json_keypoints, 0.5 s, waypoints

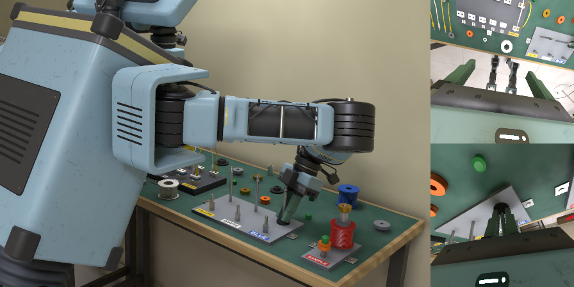R 438 -263 30, -40 14 -91, -33 -94 0, 14. L 353 94 291, 0 0 -100, 0 -100 0, 110. Base. Camera -593 -968 605, 70 64 -30, 68 -73 3
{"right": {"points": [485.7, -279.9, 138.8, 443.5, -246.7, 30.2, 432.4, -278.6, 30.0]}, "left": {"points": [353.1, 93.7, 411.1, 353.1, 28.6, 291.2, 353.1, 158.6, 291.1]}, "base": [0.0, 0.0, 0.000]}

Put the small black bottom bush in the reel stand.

{"right": {"points": [486.0, -279.6, 159.0, 446.0, -240.4, 50.4, 430.6, -283.5, 50.2]}, "left": {"points": [404.4, 128.6, 389.7, 404.4, 82.5, 269.7, 404.4, 174.5, 269.6]}, "base": [-0.2, -0.1, 0.000]}
